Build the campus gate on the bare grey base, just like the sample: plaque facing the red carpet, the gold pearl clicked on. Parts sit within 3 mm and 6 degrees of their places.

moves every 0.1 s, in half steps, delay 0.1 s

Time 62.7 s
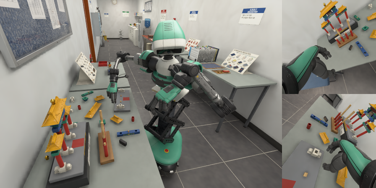C530 R451645480499600500494500400047t515516624i524578626m506578626r490541565l479539560e456587588 L527594379500600500592500539047t515484624i524423626m506422625r490460566l479461559e613599399

R390498529500538500500r500499501
R390500529500538500500
R390498529500536500500
R390498531500538500500
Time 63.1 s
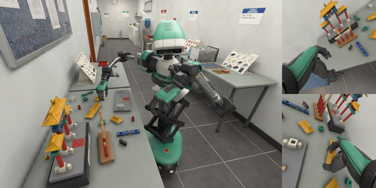C530 R429644486500600500469500405047t515516624i524578626m506578626r490540566l479539560e457587591 L527594379500600500592500539047t515484624i524423626m506422625r490460566l479461559e613599399

R390500531502538502500e493494491
R390500529502538502500
R390498527500536502500
R390500529500538500500
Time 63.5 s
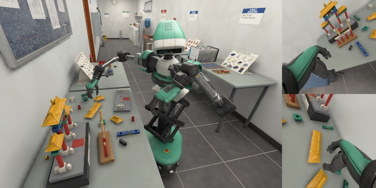C530 R409644492500600501447501415047t515516624i524578626m506578626r490540566l479539560e456586589 L526594379500600500592500539047t515484624i524423626m506422625r490460566l479461559e613599399

R390500529500538500500
R390498529500538502500
R390498529500538502500
R390498529502538502500e478496451
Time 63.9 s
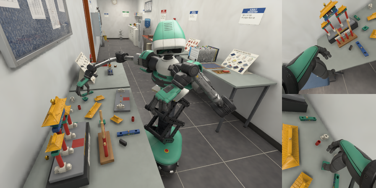C530 R383644499501600500425501434047t515516624i524578626m506578626r490540566l479539560e453587583 L526594379500600500592500539047t515484624i524423626m506422625r490460566l479461559e613599399

R392502528502536502500
R396504524500534502500
R411516522500530502500
R429528518500524502500
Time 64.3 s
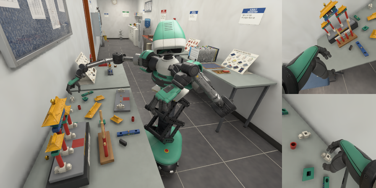C530 R362645505501600500411501455047t515516624i524578626m506578626r490540566l479539560e448587572 L527594379500600500592500539047t515484624i524423626m506422625r490460566l479461559e613599399

R452534512502516502500
R475534505502508502500
R492526499
hold
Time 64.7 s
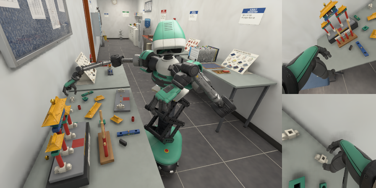C530 R354651508501600501407502464047t515516624i524578626m506578626r490540566l479539560e446590563 L526594379500600500592500539047t515484624i524423626m506422625r490460566l479461559e613599399

R500502498500500502500
R500498500
hold
R500508500
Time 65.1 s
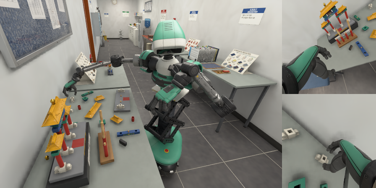C530 R353653507500600501407501464047t515516624i524578626m506578626r490540566l479539560e446591562 L527594379500600500592500539047t515484624i524423626m506422625r490460566l479461559e613599399

R500524498
R500536498
R500540500
R500532502t500501500i500498500m500498500
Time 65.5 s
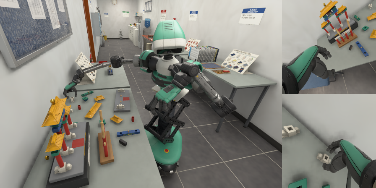C530 R353658507500600501407501464047t515516624i524578626m506578626r490540566l479539560e446592561 L526594379500600500592500539047t515484624i524423626m506422625r490460566l479461559e613599399

R500524500t500507499i499496499m500496499r500500499l500500499
R500512500t500502500i500497500r499500500
Rt500504500i500497500m500497500r499500500
Rt500509499i500494499m500495499r500500498l501501498
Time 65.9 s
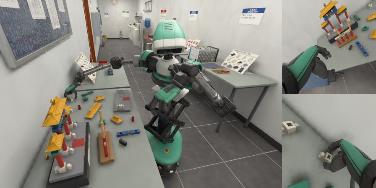C530 R353662507500600501407500464040t515520624i524575625m506574625r490540566l478539559e446595560 L526594379500600500592500539047t515484624i524423626m506422625r490460566l479461559e613599399

Rt500499500i499500500m500501500r501500501l501500500
R500500500t500501500i500496500m500496500
Rt500505501i500491501m500491501
Rt500510500i500489500m500489500
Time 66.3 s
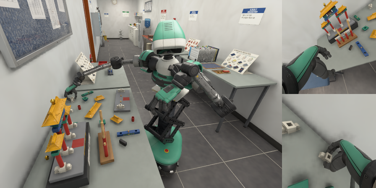C530 R353663507500600501407500464033t515523624i524570625m506570625r490540566l479539559e446595560 L526594379500600500592500539047t515484624i524423626m506422625r490460566l479461559e613599399

Rt500502500i500499500m500499500
Rt500508497i499498498m500498498r500500498l500500499
Rt501515496i499494498m499495497r500500497l500500497
Rt501518495i499491498m499492497
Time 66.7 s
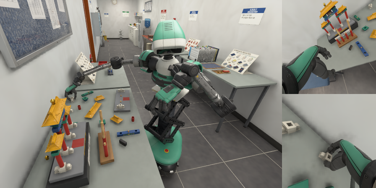C530 R353663507500600501407500464024t515527624i523566625m507566625r491540565l479539559e446595560 L526594379500600500592500539047t515484624i524423626m506422625r490460566l479461559e613599399

Rt501516496i499491498r500500497l501500497
Rt501517495i499490497m500490497r500500497
Rl501501498
Rm500491497r500500497l500500498
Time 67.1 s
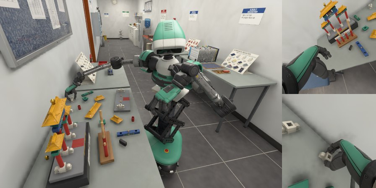C530 R353663507500600501407500464023t515528624i524565625m506566625r491540561l479539555e446595560 L526594379500600500592500539047t515484624i524423626m506422625r490460566l479461559e613599399

hold
Rt502518495r499500497l500500498
R504486500
R510464501500498500500e500478520
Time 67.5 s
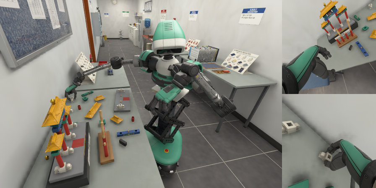C530 R353663507500600501407500464023t515527624i524565625m506565625r490540558l479539553e446595560 L526594379500600500592500539047t515484624i524423626m506422625r490460566l479461559e613599399

R528448499500492500500r500501499l500501499e505470545
R557446499500480500500e512470568
R585458498500470498500
R603466498500462498500r500501499l500501499
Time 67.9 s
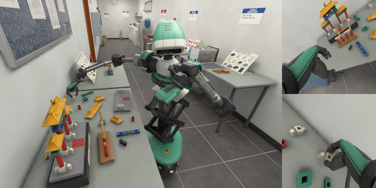C530 R361653507500600501410500456023t515527624i524565625m506565625r490540557l479540552e447590568 L526594379500600500592500539047t515484624i524423626m506422625r490460566l479461559e613600398

R615476497500460498500
R617480498500460498500
R617482496500460498500r500502499l500501500
R617484496500460498500
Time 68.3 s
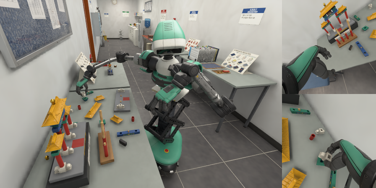C530 R384648506499600501425500434023t515527624i524565625m506565625r490541556l478541551e454587585 L526594379500600500592500539047t515484624i524423626m506422625r490460566l479461559e613599399

R617484496500460498500
R617486496500458498500
R616488494500458498500
R616490490500460498500
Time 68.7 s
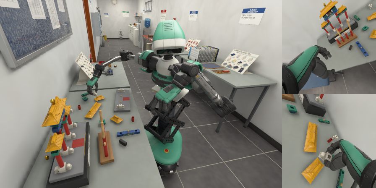C530 R407645505499600501447500415023t515527624i524565625m506565625r490543556l478542551e462586596 L527594379500600500592500539047t515484624i524423626m506422625r490460566l479461559e613599399

R616494488500460498500
R618498488500460498500
R616500488500460498500
R616500486500458498500
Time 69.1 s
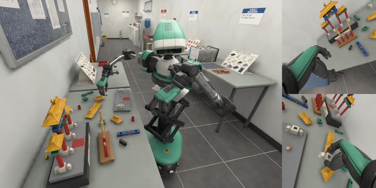C530 R431644502499600501472500404023t515527624i524565625m506565625r490543556l478542551e468585602 L526594379500600500592500539047t515484624i524423626m506422625r490460566l479461559e613599399

R613502485500460498500e507504509
R610506487500462498500e503506506
R596516489500466498500e500506500
R576526491500472500500
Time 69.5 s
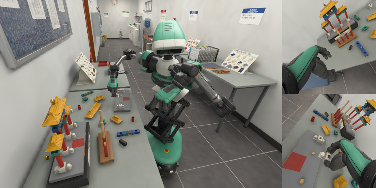C530 R453645499499600501499501400023t515527624i524565625m506565625r490543556l478542551e470585604 L526594379500600500592500539047t515484624i524423626m506422625r490460566l479461559e612600398

R551534494500482500500
R527534495
R510526497500498498500
R502514500
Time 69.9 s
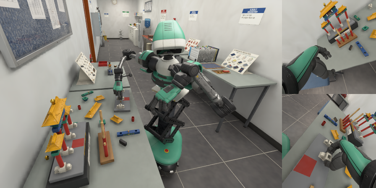C530 R462651498499600501509501400023t515527624i524565625m506565625r490543556l478542551e469586603 L526594379500600500592500539047t515484624i524423626m506422625r490460566l479461559e612600398

hold
hold
hold
R500500498
R500506496498500502500
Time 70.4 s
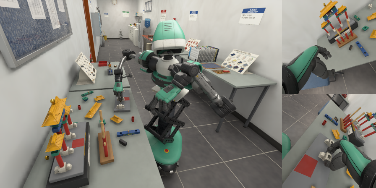C530 R462652498500600501509501400023t515527624i524565625m506565625r490543556l478542551e468586603 L527594379500600500592500539047t515484624i524423626m506422625r490460566l479461559e612600398

R500510496498500504500
R500510498
R500508500
R502510500
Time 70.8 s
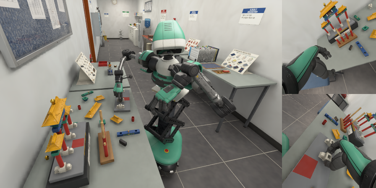C530 R462654497498600500509500400023t515527624i524565625m506565625r490543556l478542551e468586603 L527594379500600500592500539047t515484624i524423626m506422625r490460566l479461559e612600398

R502510500
R500510500
R500508500
R500506500
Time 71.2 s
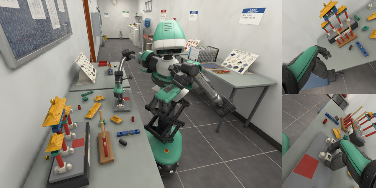C530 R462656497498600500509500400023t515527624i524565625m506565625r490543556l478542551e467586602 L526594379500600500592500539047t515484624i524423626m506422625r490460566l479461559e612600398

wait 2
Rt501509498i499496499m500495498
Rt500499500i500499500m500499500
Ri500501500m500501500
Rt500499500i500502500m500502500
Rt500499500i500502500m500502500
Rt500498500i500503500m500503500
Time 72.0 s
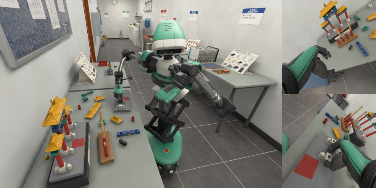C530 R462657497498600500509500400027t515525624i524567625m507567625r490543556l478542551e467586602 L527594379500600500592500539047t515484624i524423626m506422625r490460566l479461559e613600398

Rt500497500
Rt500498500i500502500m500502500r500499502l500499501
Rr500497503l501497503
Ri500501500r500498506l500499504
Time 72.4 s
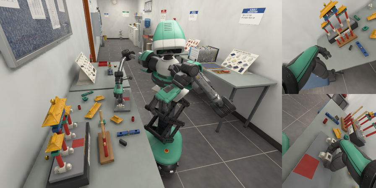C530 R462657497498600500509500400032t515523624i524570625m507570625r490542557l478541551e467586602 L527594379500600500592500539047t515484624i524423626m506422625r490460566l479461559e612600398

R500486500t500495500i500505500m500505500r500499504l500500505
R500460500t500493500i500508500m500508500l501499504
R488436503500504500500i500506500r500500502l501499504
R469426508500510500500
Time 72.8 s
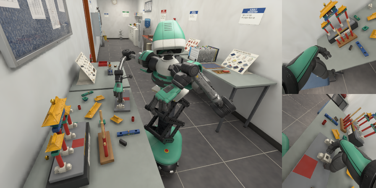C530 R462652497498600499509500400044t515518624i524576626m507576626r490540562l479539557e468586603 L526594379500600500592500539047t515484624i524423626m506422625r490460566l479461559e612600398

R444428514500518498500r500500502
R423432517500524498500r500500502l500500501
R411436520500528498500r500500502
R405442521500528498500r500500502
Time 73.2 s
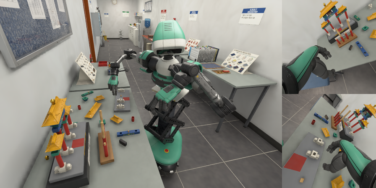C530 R450637500498600500496500400047t515516624i524577625m507578626r490540565l479539559e471584605 L527594379500600500592500539047t515484624i524423626m506422625r490460566l479461559e613600398

R403444523500528498500
R403444521502528500500
R403444521502528500500
R403446521500528500500
